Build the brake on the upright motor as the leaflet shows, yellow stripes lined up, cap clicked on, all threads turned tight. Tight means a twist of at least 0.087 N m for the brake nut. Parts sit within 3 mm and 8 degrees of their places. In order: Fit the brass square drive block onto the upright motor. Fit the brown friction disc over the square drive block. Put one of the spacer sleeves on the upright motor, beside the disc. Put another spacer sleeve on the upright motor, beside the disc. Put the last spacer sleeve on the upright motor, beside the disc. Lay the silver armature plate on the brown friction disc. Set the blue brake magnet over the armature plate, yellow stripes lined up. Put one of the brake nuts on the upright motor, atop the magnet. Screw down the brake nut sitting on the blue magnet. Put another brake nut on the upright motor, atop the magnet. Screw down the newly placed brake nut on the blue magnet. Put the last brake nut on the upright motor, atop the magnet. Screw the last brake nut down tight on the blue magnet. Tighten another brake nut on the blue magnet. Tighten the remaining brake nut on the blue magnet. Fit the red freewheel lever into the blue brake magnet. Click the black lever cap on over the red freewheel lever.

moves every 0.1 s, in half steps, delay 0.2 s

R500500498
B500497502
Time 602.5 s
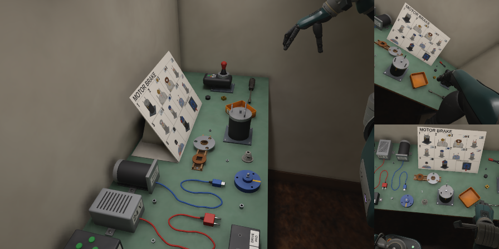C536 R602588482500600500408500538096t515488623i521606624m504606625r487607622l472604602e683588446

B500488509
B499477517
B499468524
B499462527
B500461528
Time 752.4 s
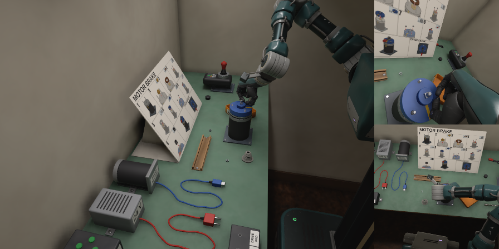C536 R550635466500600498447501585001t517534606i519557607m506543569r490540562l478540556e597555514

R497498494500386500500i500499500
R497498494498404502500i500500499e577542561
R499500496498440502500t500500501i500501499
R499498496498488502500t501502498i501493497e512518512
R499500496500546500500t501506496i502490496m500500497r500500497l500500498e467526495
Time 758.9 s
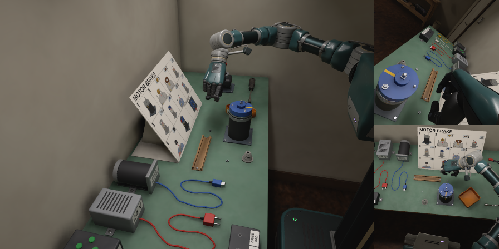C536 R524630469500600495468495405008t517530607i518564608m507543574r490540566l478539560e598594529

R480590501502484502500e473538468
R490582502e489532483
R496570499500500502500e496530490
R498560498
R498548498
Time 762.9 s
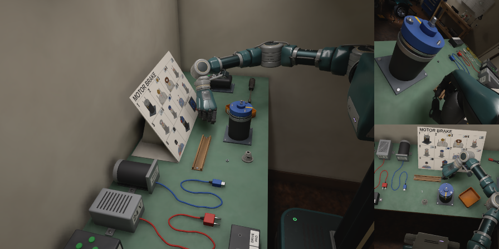C536 R517656469502600494517494402000t518534607i519555608m507544564r490542558l478541552e586606517

R544406483502480500500
R548418482502478500500
R553438479502476500500e505470505
R553458479502476500500
R546488483502480500500
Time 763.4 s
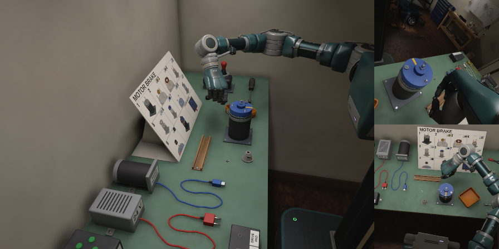C536 R527632466502600496530496405000t518534607i519555608m507545564r490542557l478541552e588595520

R534510486502484500500
R519526491
R507528495
R502518498500500498500
R502506498
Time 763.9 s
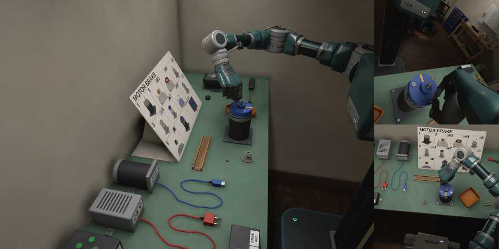C536 R536629462502600498545498411000t518534607i519555608m507545564r490542557l478541552e590594522

hold
hold
R501500496502500500500
R501502494504500499500
hold
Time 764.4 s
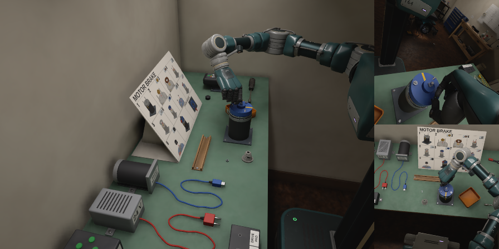C536 R537632462503600498545497411000t518534607i519555608m507545564r490542557l478541552e590595522

R501500496
R502502498
R502504498
R502506498
R502506498
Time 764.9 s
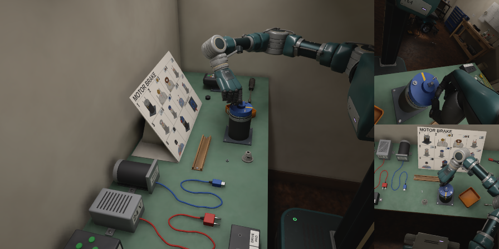C536 R536632462503600500545499411000t518534607i519555608m507545564r490542557l478541552e589595522

R502506498
R502508498500506500500
R500506498500534500500e522500523
R500502498500568500500
R500502500500586500500e561490553
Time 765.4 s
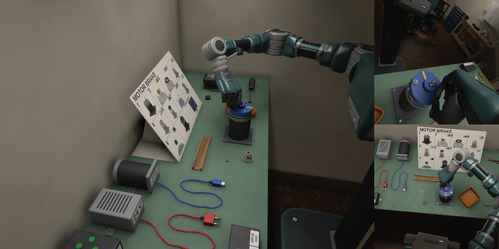C536 R536634462503600500543499410000t518534607i519555608m507545564r490542557l478541552e590596522

R502502500500588500500
R502500500500588500500
R502500500500588502500
R502500500500588502500
R504500499500588500500e540464520
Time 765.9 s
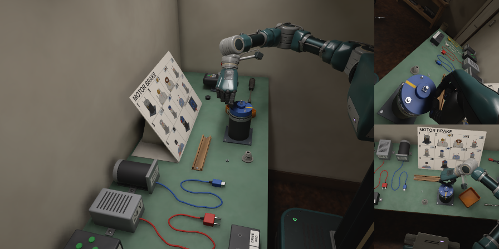C536 R536634462503600498474499403000t517534606i519555608m507545564r490542557l478541552e603593533

R504500499500588500500
R504502499500582502500i501497498
R506504497502550502500t500501499i500499499
R508508497506516499500t500499500i500501500
Rt500498500i500501500
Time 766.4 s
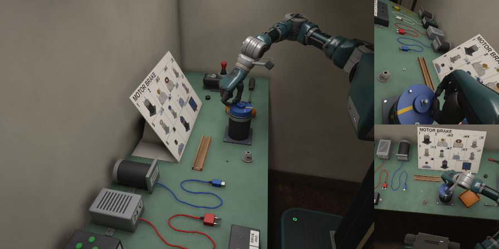C536 R536634463500600497411498454000t517535606i519555608m507545564r490542557l478541552e612586538

R504506497504498499500t500497501i500501500
Rt501497501i500502500
Rt500495502i499504500
Rt501497500i500501499
R502498498500478500500
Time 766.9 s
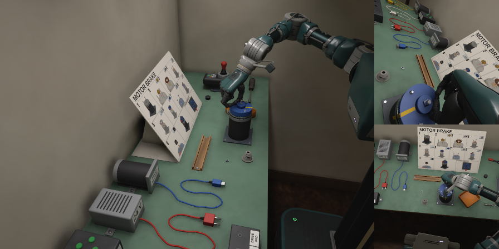C536 R536635463501600500411500455003t517532606i518557608m507545564r490542557l478541552e611585537

R502496498500444500500i500499500
R500494498500422502500
R497494496500410502500t500502500e474558492
R497498494500404500500t500504499i500499500e454584479
R499502494500396500500i500501500m500499502r500499502l500500501
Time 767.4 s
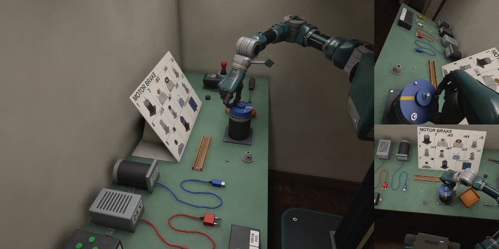C536 R536635463500600500436500423007t518530606i518559608m507545564r490542557l478541552e611588537

R501500496500386500500t500502500m500499505r500500503l501498503
R503494495500380500500t500504501i501494500m499499510r500499508l501498507
R503500493500382500500i501494500
R503500495500406500500t500504500l500500504
R502500498502448500500t500501498i501496497
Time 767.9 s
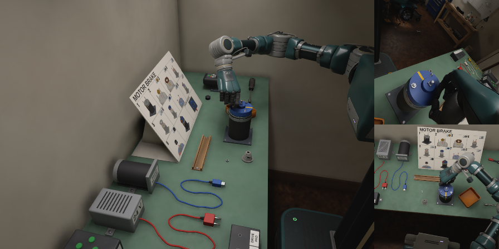C536 R536635463501600500519500402002t518534606i518559608m507543569r490541561l479539556e595601527

R502502500502508502500t500505497i501494496m500500498r500500499l500501499e505496505
R500502502502570502500t500503498i501496497r500500498l500501498
R501502504502610500500t500504498i500495497m500500497r500500497e572496570
R500502502500624500500t501505498l500500498
R502500502500620502500i501494497m500500498r500500498
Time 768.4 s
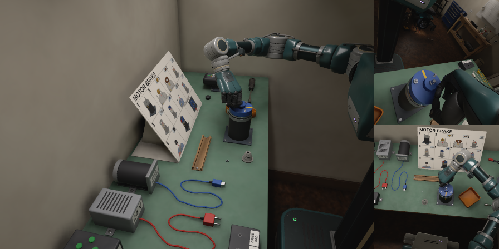C536 R536635462500600500540500408000t517535606i519556608m506543572r490541565l479540558e591601523

R502500500500610502500t501505498i501493497l500500498
R502500500498602500500t501506498i501492496m500500498e550474533
R504500499498596502500
R504502499500594502500t502507497i502491495r499501499
R504500497500576502500t501503498i501495497r500500499
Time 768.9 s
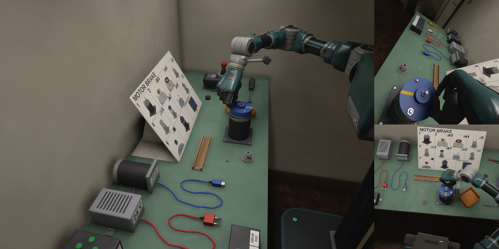C536 R536635463501600500436501423000t517536606i518556609m506543569r490541562l478540556e608597536

R504500497498544502500t500499500i500499500m500500501r500500501
R503502495498496500500i500501500r500500501
R503502495500448500500t500498500i500502500
R502500498502418500500t500497500i500503499
R499498496500406502500i500502500e480536489
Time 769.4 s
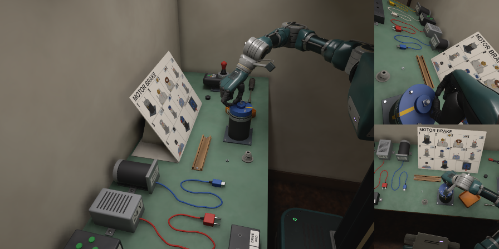C536 R536635463501600499414500449000t517535606i519557609m506543570r490541562l478540555e610594538

R497498494500402502500t500500501e457560472
R499500494500396500500t500501500e440562457
R501500496500386500500t500501500i499501499m500500502r500500502l500500502
R503500495500380500500t500504500i500494499m500500505r500499504l501499504
R503500495502382502500t500504500
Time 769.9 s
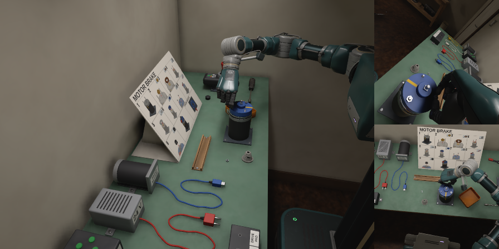C536 R536635463501600500474500403003t517533606i519559609m506543570r490541562l478540555e603605533

R503498495502402502500
R502498498502444500500t501501499i501498498m500501500
R502500500502502500500t501503498i501497497m500500498r500501498l500501499e500492502
R502502500502564500500t501504498i501496497l500501498e539500542
R502500502502606500500m500500498
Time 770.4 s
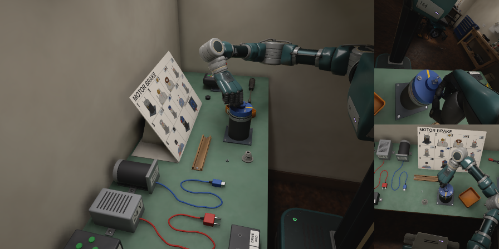C536 R536635462500600499558499419000t517535606i518557609m506543574r490540566l479539559e586606518

R502500502500622500500t501505498m500500498r500500498l500500498
R502500500500622502500t502506498i501495498m500500498r500500498e579492564
R502500500500614502500i501494497m500500498r500500498
R502500500500606502500
R502500500498602502500t502507497i501493496m500500498r500501498l500500499
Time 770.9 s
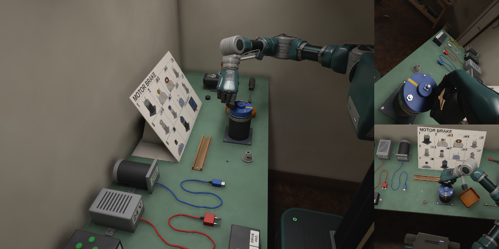C536 R536635463501600501469501405000t517536606i519557608m506543571r490541563l479540556e602606532

R502500498498598502500
R502500498498576502500t501503498i501496498m500500499r500500499
R502500498500540502500t500499500i501500500m500500501r500499501l500500501
R501500496500490500500i500501500
R501500496500440500500t500498500i499502500
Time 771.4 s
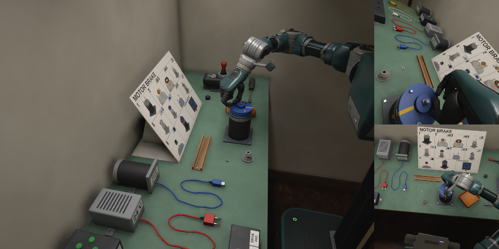C536 R536635464500600500410500456000t517536606i519556608m506543569r490541561l478540555e609601537

R499500496500410500500i499502500
R499500496500402502500
R499500494500398502500t500501500i500501500
R501498496500392500500t500501500i500502500m500500502r500500502l501500501
R501498496500384500500i500499500m500500505r500500504l501499503
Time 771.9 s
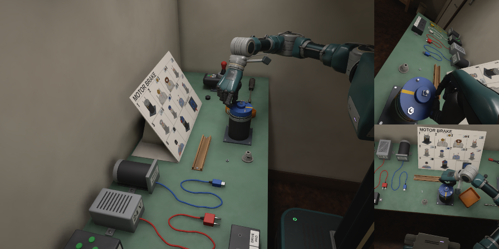C536 R536635463501600500445500417002t517534606i518559608m506543570r490540562l478540557e607604536

R503500493500380500500t500504501i500495500m500500504
R503500493502382500500l500500502
R503498495502414500500t500499501i500497500e444486444
R504500497502458500500t501503497i501496497
R502502502502522502500i501497497m500500498r500500498l500500498
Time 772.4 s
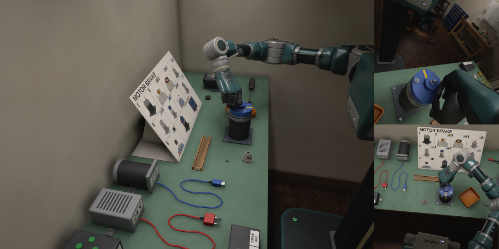C536 R536635462500600499550499414000t517536607i518557609m506543574r490540566l479539560e589607521

R500502502502580502500t501505497i501496497
R500500502500614500500m500500497r500500497l500500497
R502500502500622500500t501506498m500500497r500500497e582494572
R502500500500618502500i501495498m500500497l501501498
R502500500500610502500t502506498i501494498r500501498
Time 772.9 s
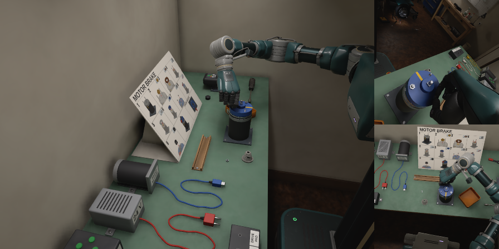C536 R536635463500600500515500401000t517535606i519557607m506543572r490540564l478539558e595607526

R502500498498604502500t502507497i501493497
R504500497498600502500m500500499l500500499
R504500497498594502500t501506497i501494497
R504500497498562502500t501503499i501498499e504500501
Rt500499500i500501500m500500501l500500501
